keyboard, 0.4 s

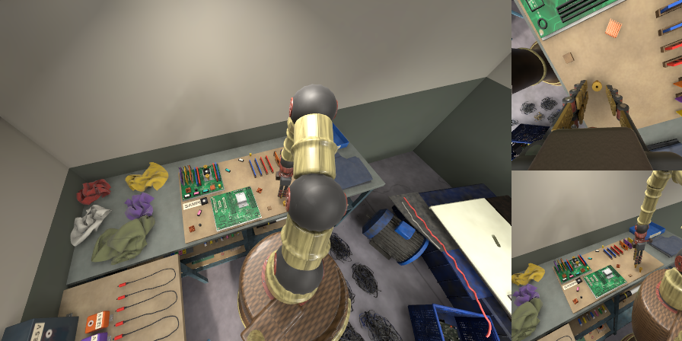R 148 946 544, -1 100 -1, 2 1 100, 39. Base. Camera 1044, 0 81 59, 100 0 0

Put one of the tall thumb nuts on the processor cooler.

> d2 f2 q1
